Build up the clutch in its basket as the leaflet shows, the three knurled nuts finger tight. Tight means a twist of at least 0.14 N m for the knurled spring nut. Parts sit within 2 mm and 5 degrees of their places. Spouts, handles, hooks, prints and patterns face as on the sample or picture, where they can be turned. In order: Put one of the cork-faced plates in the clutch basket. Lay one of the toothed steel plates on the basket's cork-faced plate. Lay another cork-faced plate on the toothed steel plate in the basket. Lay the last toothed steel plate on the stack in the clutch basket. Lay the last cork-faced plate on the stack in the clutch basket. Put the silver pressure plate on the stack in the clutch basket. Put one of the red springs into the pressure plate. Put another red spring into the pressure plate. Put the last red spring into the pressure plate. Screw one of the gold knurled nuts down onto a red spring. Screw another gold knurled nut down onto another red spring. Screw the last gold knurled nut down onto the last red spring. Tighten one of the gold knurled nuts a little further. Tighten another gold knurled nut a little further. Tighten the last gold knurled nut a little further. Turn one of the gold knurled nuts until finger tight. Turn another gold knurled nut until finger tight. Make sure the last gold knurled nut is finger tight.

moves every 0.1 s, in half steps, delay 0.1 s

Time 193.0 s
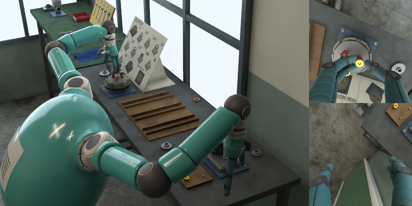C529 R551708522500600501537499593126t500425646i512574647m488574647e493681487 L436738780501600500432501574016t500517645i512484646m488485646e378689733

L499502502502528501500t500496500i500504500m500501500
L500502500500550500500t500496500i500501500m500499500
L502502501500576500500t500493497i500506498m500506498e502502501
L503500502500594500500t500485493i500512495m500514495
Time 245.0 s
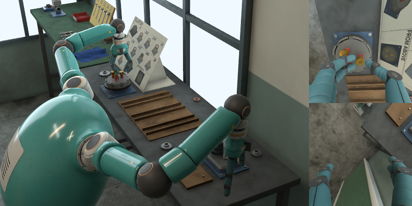C529 R551708522500600501537499593126t500425646i512574647m488574647e494682487 L447737779500600500594500535023t500520645i512480646m488481646e387690736

hold
L500502500
hold
Lt500497500i500503501m500504500
L500502500t500496500
L500504500500502500500t500496500i500504500m500504500
L502506501t500496500i500505500m500504500
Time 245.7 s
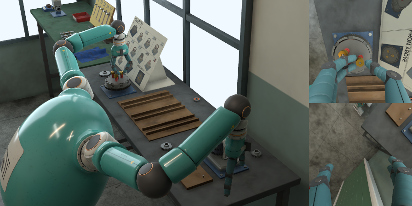C529 R551708522500600501537499593126t500425646i512574647m488574647e494682487 L447738779500600500594500534017t500517645i512483647m488484646e387690736

L502504501500502500500t500496500i500505500m500504500
Lt500501500i500505500m500505500
L500502500500504500500t500496499i500503499m500503499
L502502501500508500500t500487494i500510495m500509496
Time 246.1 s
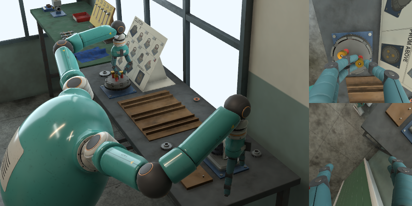C529 R551708522500600501537499593126t500425646i512574647m488574647e494682487 L447739779500600500594500533012t500516645i512487647m488487647e387690736

L502502501500514500500t500478489i500516492m500515493
L502500501500532500500t500477488i500518491m500517492
L501500498501550498500i500518492
L501500498501558498500
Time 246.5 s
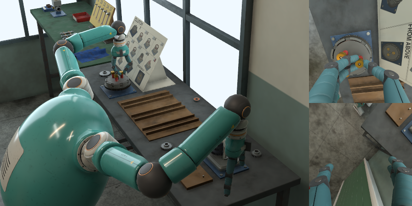C529 R551708522500600501537499593126t500425646i512574647m488574647e494682487 L447739779500600500598500520008t500513644i512488646m488488646e387690736

L501498498500560500500
L501498498500560500500
L501500498500560500500e499508502
L498500499500560500500
